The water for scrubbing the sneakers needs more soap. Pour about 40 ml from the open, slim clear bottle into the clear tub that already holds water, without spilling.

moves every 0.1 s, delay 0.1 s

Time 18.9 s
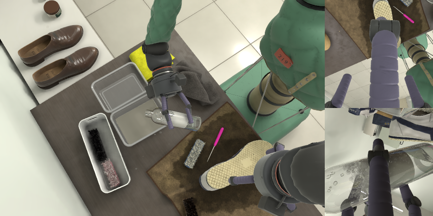C575 R512705292526517405553580529066e526618382 L550651253500600500444500583102e629557276

R488493469502499519500
R486491464502498521500
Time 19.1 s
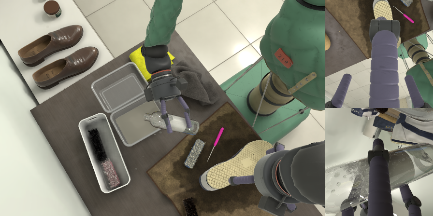C575 R510704288524520405545584529066e527617379 L550651253500600500444500583102e629557276

R484490460502497523500
R483491459502497523500
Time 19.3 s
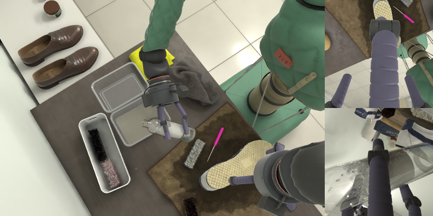C575 R507703282523524406534589531066e527616375 L550651253500600500444500583102e629557276

R483491458501496524500
R483492458501495524500
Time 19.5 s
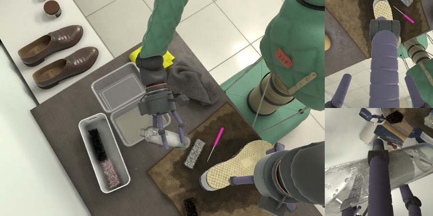C575 R504702276522528407522592533066e528616371 L550651253500600500444500583102e629557276

R483493458501495524500
R483495459500495523500
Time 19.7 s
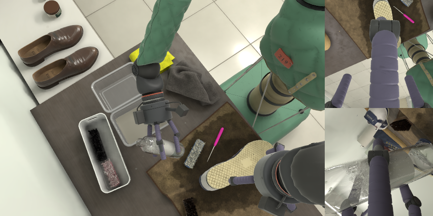C575 R502701269521531407509594534066e529616367 L550651253500600500444500583102e629557276

R484497461500494523500
R485500463499494523500
